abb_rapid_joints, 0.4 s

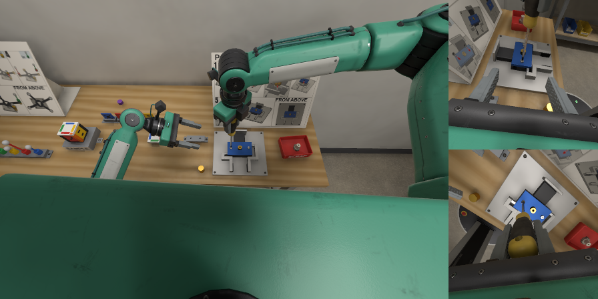R joints 93 19 -102 114 88 -80 -136, 447 0 197, 0 -1 -100, 78 -63 1, 33. L joints 1 25 -8 118 84 -81 120, 440 124 131, 5 -89 -44, -100 -5 -1, 74. Torso joints 704. Base. Head 4 63. Camera 118 5 674, 45 3 -89, 6 -100 0
T_ROB_R: MoveAbsJ [92.8,19.0,-101.8,113.9,87.9,-79.8,-136.1], vmax, fine, tool0;
T_ROB_R: g_MoveTo 32.5;
T_ROB_L: MoveAbsJ [0.7,25.4,-8.2,117.7,84.0,-80.9,119.8], vmax, fine, tool0;
T_ROB_L: g_MoveTo 74.4;
Set_torso [703.9];
Set_base [0.0,0.0,0.0];
Set_head [3.6,63.0];

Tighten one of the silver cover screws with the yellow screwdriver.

T_ROB_R: MoveAbsJ [92.3,18.7,-102.9,113.6,87.2,-78.8,-159.8], vmax, fine, tool0;
T_ROB_R: g_MoveTo 0.2;
T_ROB_L: MoveAbsJ [0.5,25.2,-8.2,117.4,83.9,-80.9,119.4], vmax, fine, tool0;
Set_torso [706.8];
Set_base [0.1,-0.2,0.0];
Set_head [3.4,62.9];
